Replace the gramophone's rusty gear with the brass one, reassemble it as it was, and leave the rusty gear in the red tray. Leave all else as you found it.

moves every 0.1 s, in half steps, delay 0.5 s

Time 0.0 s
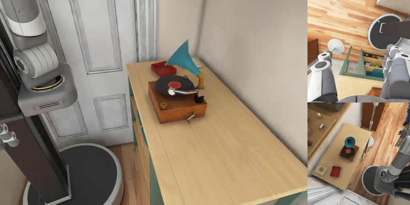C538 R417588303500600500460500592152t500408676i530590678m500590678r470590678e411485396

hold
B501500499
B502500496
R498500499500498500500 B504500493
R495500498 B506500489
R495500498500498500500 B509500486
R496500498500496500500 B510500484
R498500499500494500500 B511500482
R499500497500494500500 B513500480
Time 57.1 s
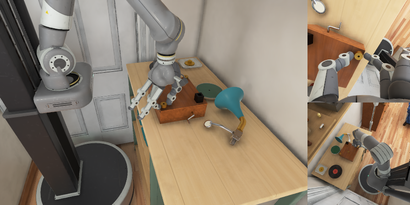C538 R512612394500600499417499444026t500474676i530622659m500524678r470625656e439487432

R500500500t500511496i500495504m500487494r500493506
Ri500493506m500487495r500493506
Rt500511496i500494505m500487495r500492506
Ri500495503r500492506
R500498500500504500500i500495503r500492506
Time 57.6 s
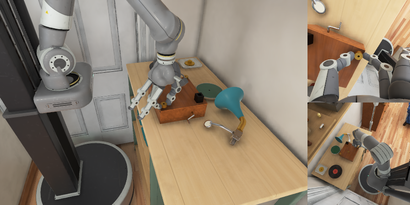C538 R512611394500600499417499444022t500475676i530621661m500521678r470624658e439487432

R498498499500522500500r500492505
R498498499501544498500i500501499r500492505
R500498500501570498500r500492505
R500498500500588500500t500510497r500492505
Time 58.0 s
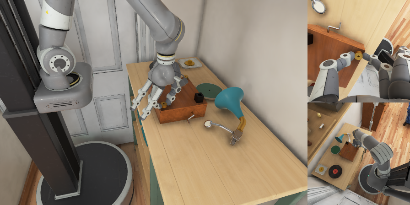C538 R512612394500600499417499444020t500476676i530613667m500520677r470616664e439487432

R499498502500580500500r500492504
R497498501500554500500
R498498499500508500500
R500500500500464500500r500497501
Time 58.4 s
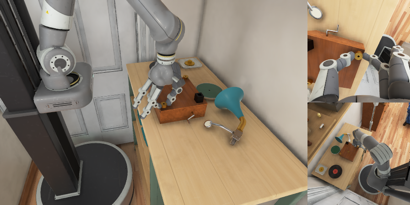C538 R512612394500600499406500466020t500477676i530603673m500520677r470606670e440487434

R498498499500430500500
R498498499500408500500
R500498500500398500500
R501498498500396500500
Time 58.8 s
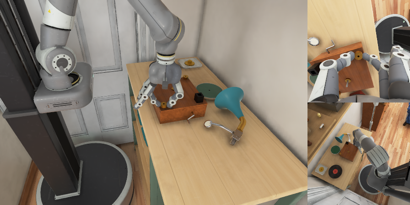C538 R512612394500600499401500512020t500476676i530603674m500520677r470597675e441488438

R501498498499398502500
R500500500499398502500
R500500500500398500500
R500500500502398501500
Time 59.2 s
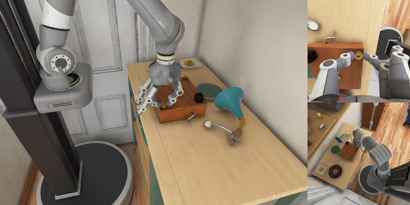C538 R512612394500600499413500450020t500476676i530603674m500520677r470595676e439487432

R500498500500398500500
R503500499500400500500
R500500500499400502500
R502500501499398502500
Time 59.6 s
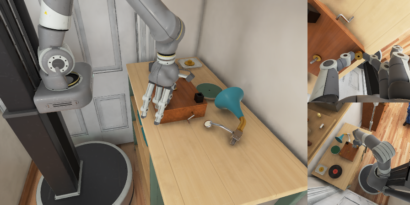C538 R512612394500600499475499403020t500477676i530603674m500520677r470595676e438486427

R502498501500398500500
R500498500500402500500
R500496500500420500500
R502496501500442500500
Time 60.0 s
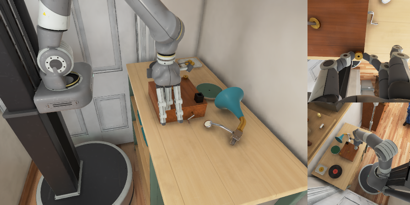C538 R512612394500600499550499413020t500477676i530603674m500520677r470595676e437485424

R500498500500470500500
hold
hold
R500496500
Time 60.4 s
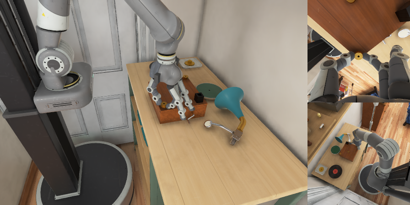C538 R512611394500600499592499462020t500477676i530603674m500520677r470595676e436485422

R500490500
R500476500
R501464498
R499466493500504500500
